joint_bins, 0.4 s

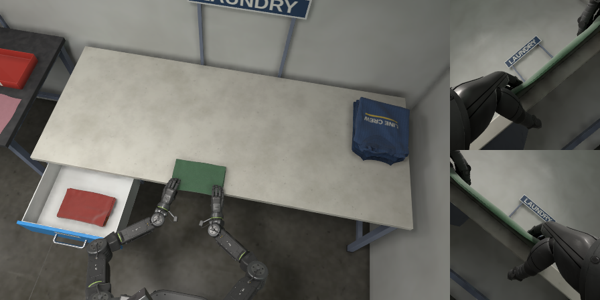R joints 60 35 -88 86 -43 -48 115, 682 -112 784, 80 13 -58, 57 9 81, 71, tips 13 -1 105, 18 83 105, 3 83 105, -11 81 102, -23 81 89. L joints 50 31 -73 84 -46 -41 105, 683 86 784, 80 -15 -58, -57 11 -81, 68, tips 13 -1 106, 17 -81 105, 3 -83 105, -10 -81 102, -23 -80 90. Torso joints 580. Base. Camera 92 -229 2467, 45 6 -89, 17 -99 2

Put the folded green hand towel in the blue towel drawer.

113 122 130 116 76 109 162 188 128 138 129 128 125 129 128 126 128 128 125 129 128 123 129 115 122 131 114 61 115 177 200 128 132 128 128 125 128 128 128 129 128 130 128 128 129 128 128 128 128 128
